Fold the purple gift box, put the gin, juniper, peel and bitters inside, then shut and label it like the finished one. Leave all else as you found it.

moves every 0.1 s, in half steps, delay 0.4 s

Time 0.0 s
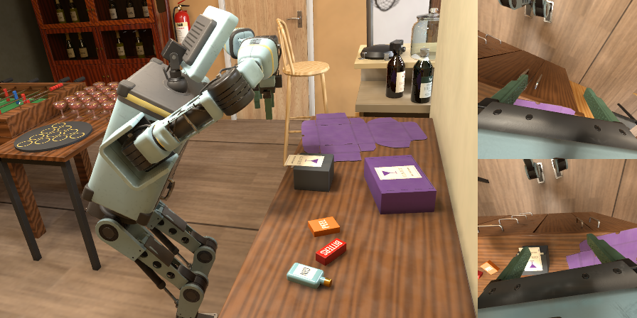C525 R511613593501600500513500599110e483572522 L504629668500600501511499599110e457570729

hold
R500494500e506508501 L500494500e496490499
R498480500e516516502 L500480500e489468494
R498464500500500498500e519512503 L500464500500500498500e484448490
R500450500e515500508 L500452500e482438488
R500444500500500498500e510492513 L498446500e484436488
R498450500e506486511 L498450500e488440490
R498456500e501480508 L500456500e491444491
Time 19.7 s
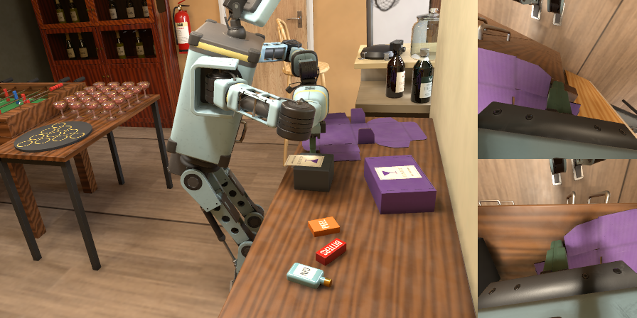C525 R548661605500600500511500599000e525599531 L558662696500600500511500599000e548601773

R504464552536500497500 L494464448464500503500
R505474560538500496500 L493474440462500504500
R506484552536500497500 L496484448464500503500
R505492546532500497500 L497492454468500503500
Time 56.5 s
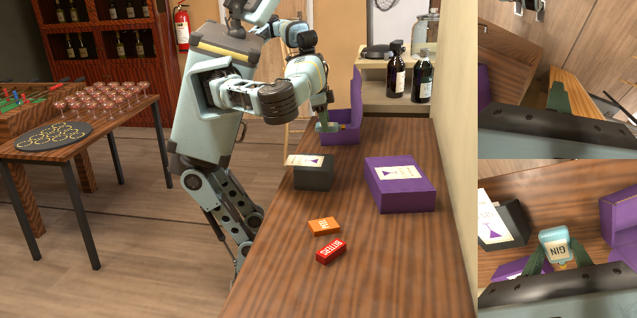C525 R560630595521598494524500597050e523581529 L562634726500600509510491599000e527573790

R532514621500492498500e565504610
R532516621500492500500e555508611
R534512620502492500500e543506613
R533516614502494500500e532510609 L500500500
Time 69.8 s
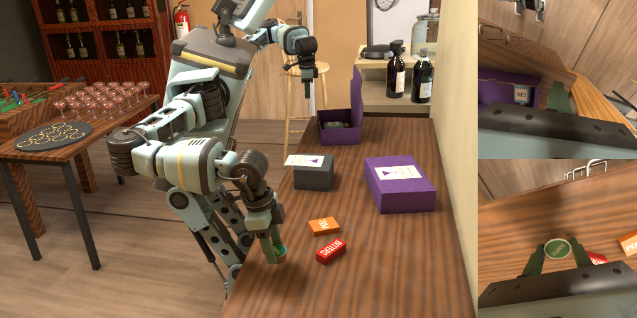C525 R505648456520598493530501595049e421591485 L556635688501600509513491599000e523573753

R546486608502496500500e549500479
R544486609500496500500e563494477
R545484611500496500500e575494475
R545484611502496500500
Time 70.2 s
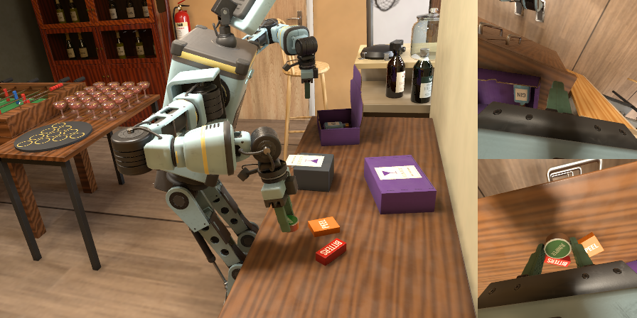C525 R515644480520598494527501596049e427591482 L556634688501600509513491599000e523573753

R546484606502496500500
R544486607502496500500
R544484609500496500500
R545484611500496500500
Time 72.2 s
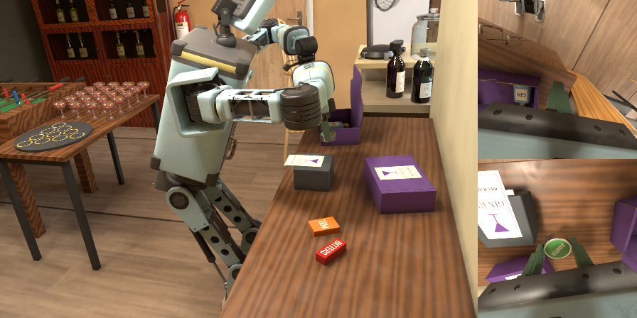C525 R557634580520598497515500599049e526581507 L556634688501600509513491599000e523573753

B501505501
B501511502
B502518503
B502524504
B502529505
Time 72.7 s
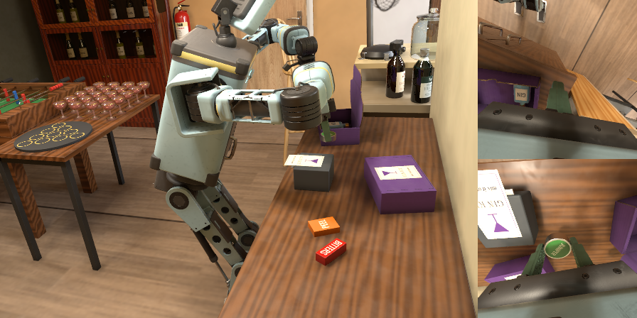C525 R558634580520598497515500599049e526582508 L556634688501600509513491599000e523573754

B503532506
B503533506
B503533506
R500500500 B503532506
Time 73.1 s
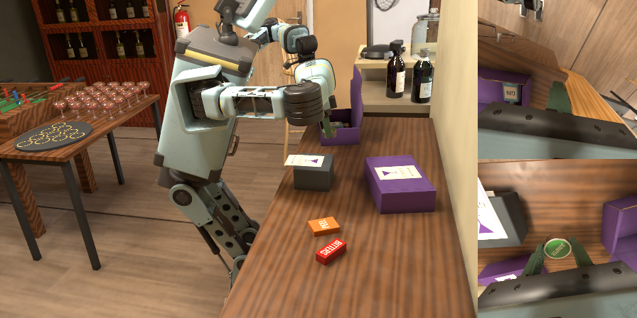C525 R560634591520598497513500599049e530582518 L557634699501600509512491599000e523573764

B503530505
B503525504
B502520503
B501513503
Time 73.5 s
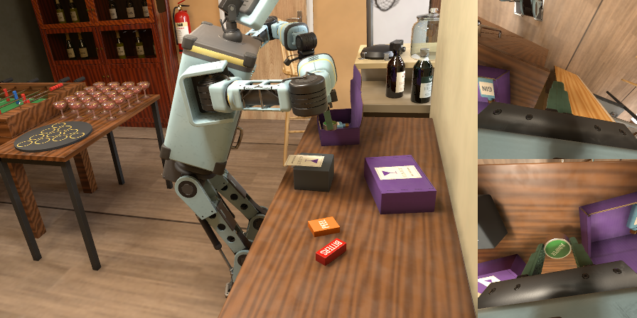C525 R564634608520598497512500599049e535582534 L559634716501600509510491599000e524573779

B500507502
hold
hold
hold
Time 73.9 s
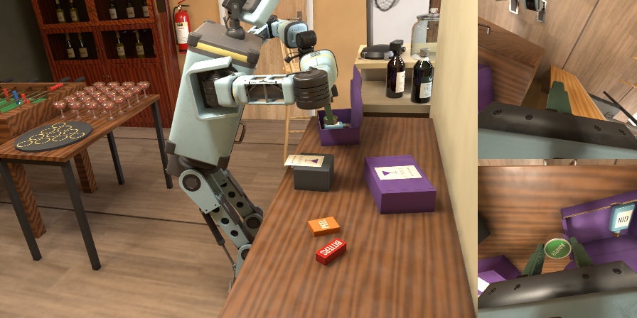C525 R567634618520598498511500599049e539582544 L561635726500600509509491599000e525573789

hold
hold
R505508534
R509516563
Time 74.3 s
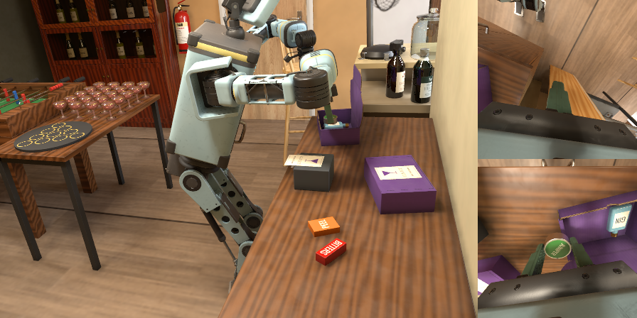C525 R567634618521598498510500599049e539582544 L560634726500600509509491599000e524573790

R510520571
R507518564
R504510542
R503504520
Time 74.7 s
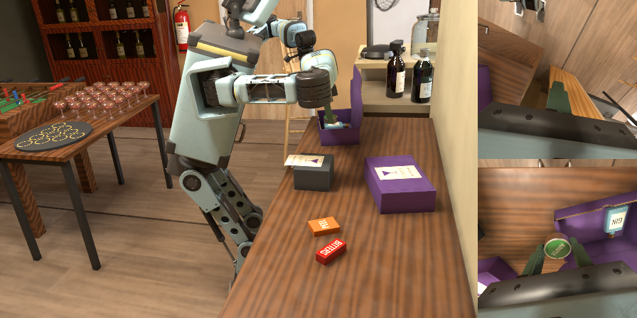C525 R567635623520598498510500599049e540582547 L560634726501600509509491599000e524573790

R501502508
hold
hold
hold
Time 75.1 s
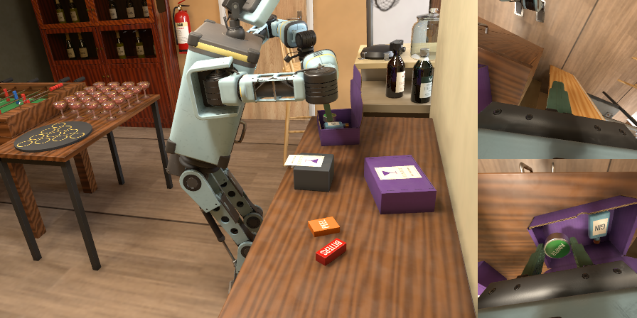C525 R569638634520598497511500599049e547584559 L560634726500600509509491599000e524573790

R500544498e500518498
R502586498e500542500
R502588500e502546502
R500566502
R498544500
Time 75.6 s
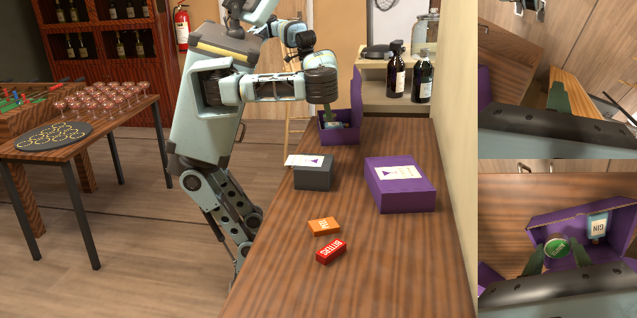C525 R569639635521598498510500599049e548586560 L560634726500600509509491599000e524573790

R498524500502500498505
R500512498
R500504500500500500500
R500500500
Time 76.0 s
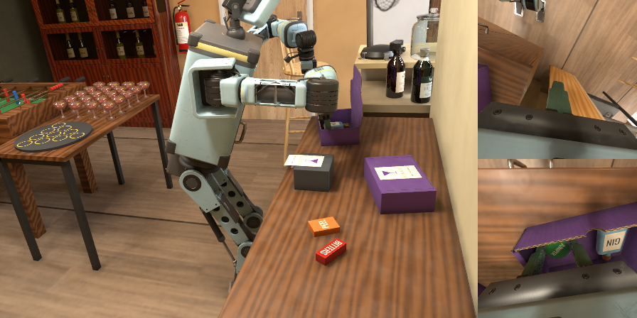C525 R570656635520598497510500599049e548593560 L560635726500600509509491599000e524573790

hold
hold
R500472500
R502438500
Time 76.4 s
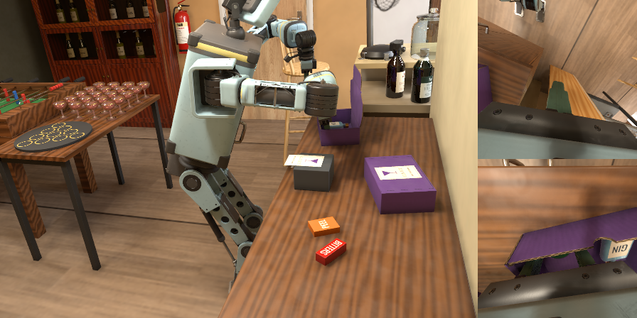C525 R569659635521598498510500599054e548595560 L560634726500600509509491599000e524573790

R502408500e499446496
R499392496500500500514e495436495
R495396477e486442476
R489416449500498500500e473454451
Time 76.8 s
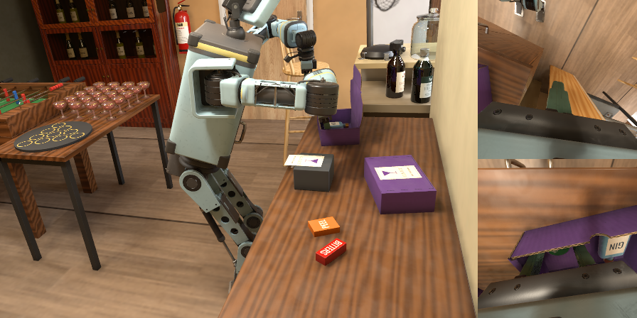C525 R569655635521598498510500599054e548594560 L560634726500600509509491599000e524573790

R481452412498496502500
R476480388500494500500
R472500379500494500500
R472502381500494500500
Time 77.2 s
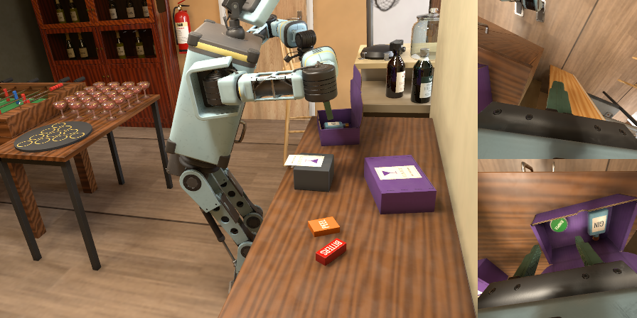C525 R568631630521598498510500600068e545580554 L560635726500600509509491599000e524573790

R473500385498494502500e397508406
R471500385498494502500e389506417
R473500385498496500500e382510426
R473502383498496500500
